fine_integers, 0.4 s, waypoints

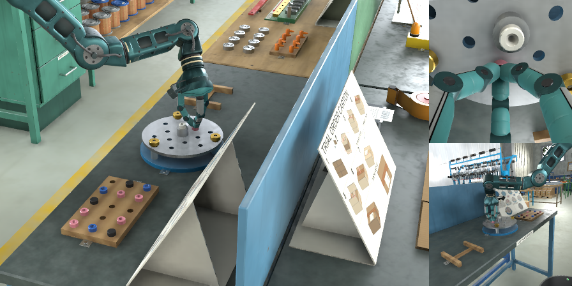R 546 -86 77, 1 0 -100, 8 100 0, 0, tips 0 -9 154, 6 3 153, -8 5 153. Base. Camera -132 -1537 940, 39 77 -50, 89 -45 1
54636,-8620,7702,1302,31298,-19,21,0,-890,15353,602,347,15340,-811,468,15343,0,0,0

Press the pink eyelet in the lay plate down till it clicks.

54041,-8517,5792,1306,31364,-1,0,0,629,14533,-1297,-710,14112,939,-560,14220,0,0,1
